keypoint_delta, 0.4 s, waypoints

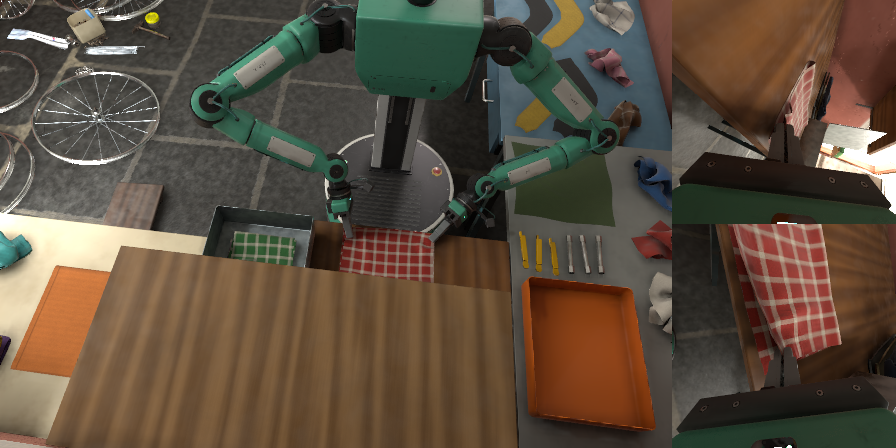R 29 1255 634, 21 77 -60, -12 -59 -80, 2. L 280 1258 617, -67 40 -62, -29 -92 -27, 2. Base. Camera 1277, -1 88 47, 100 1 0

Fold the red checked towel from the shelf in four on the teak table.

R500501500499496495500501502 L500500498502503502499495500 B500500500
